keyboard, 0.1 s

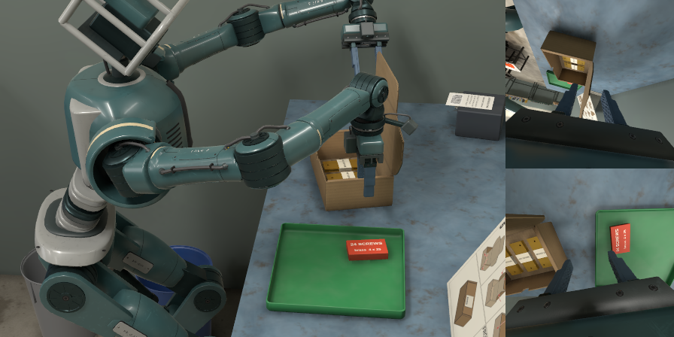R 199 917 1495, 0 100 -1, 6 -1 -100, 66. L 249 846 1888, 3 70 -71, 100 2 7, 44. Base. Camera 1040, -2 51 86, 100 4 0

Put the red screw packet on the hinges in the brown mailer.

R> a2 f9 s25 e1 z5
